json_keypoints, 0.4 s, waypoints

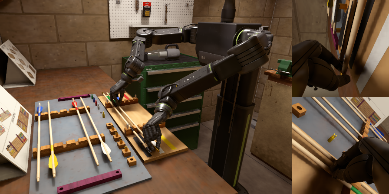R 609 -62 48, 1 0 -100, 100 1 1, 0, tips 12 36 105, 21 41 105, 5 44 106, -8 34 52, -18 33 47. L 602 315 37, 9 66 -74, -99 -1 -13, 0, tips 14 -32 104, 13 -50 105, 6 -37 58, -8 -34 51, -18 -34 46. Base. Camera 883 832 445, -40 -84 -36, -91 42 1
{"right": {"points": [608.1, -62.7, 167.7, 598.8, -62.3, 47.6, 618.8, -62.1, 47.7], "thumb": [11.5, 35.8, 104.8], "index": [20.8, 40.8, 105.2], "middle": [5.3, 43.6, 105.6], "ring": [-8.1, 33.9, 51.9], "little": [-18.0, 33.0, 47.3]}, "left": {"points": [591.0, 235.5, 126.7, 591.7, 314.9, 36.2, 611.5, 315.1, 38.7], "thumb": [13.7, -31.6, 104.2], "index": [13.1, -50.0, 105.1], "middle": [5.7, -36.5, 57.9], "ring": [-7.9, -34.3, 51.4], "little": [-17.9, -34.0, 46.2]}, "base": [0.0, 0.0, 0.000]}

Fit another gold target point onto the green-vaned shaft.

{"right": {"points": [608.8, -63.0, 150.3, 598.2, -63.3, 30.3, 618.2, -63.0, 30.2], "thumb": [13.1, 44.9, 102.1], "index": [18.1, 35.2, 103.3], "middle": [4.9, 39.6, 104.2], "ring": [-8.2, 34.0, 52.1], "little": [-17.8, 33.0, 47.7]}, "left": {"points": [592.9, 231.4, 125.0, 593.4, 310.8, 34.5, 613.2, 310.9, 37.0], "thumb": [13.6, -33.7, 103.2], "index": [13.1, -48.3, 104.2], "middle": [5.7, -36.5, 57.8], "ring": [-8.0, -34.5, 51.4], "little": [-17.6, -33.5, 46.6]}, "base": [0.1, 0.0, 0.000]}
